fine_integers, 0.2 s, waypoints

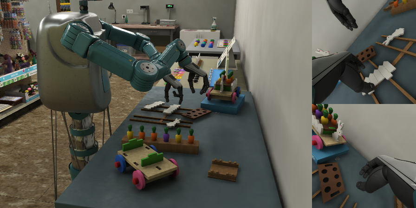R 562 -108 1003, 0 2 -100, 96 -27 0, 21, tips 15 29 124, 23 65 126, 6 65 125. L 470 41 907, -1 -2 -100, -84 54 0, 36, tips 15 -12 125, 15 -82 125, 6 -43 74. Base. Camera 285 -1472 1403, 6 95 -32, 100 -6 0
56162,-10776,100307,-24881,-18942,-172,2135,1479,2854,12403,2346,6488,12573,601,6490,12523,47010,4078,90736,15058,-27387,154,3583,1527,-1172,12455,1508,-8169,12514,636,-4342,7447,0,0,0

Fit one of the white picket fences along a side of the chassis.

56158,-10738,100311,-24880,-18943,-174,2127,1428,2777,12402,2303,6503,12571,603,6482,12524,47020,4006,90536,15139,-27533,-4,3576,1538,-1237,12451,1511,-8114,12512,636,-4338,7507,1,-15,-1
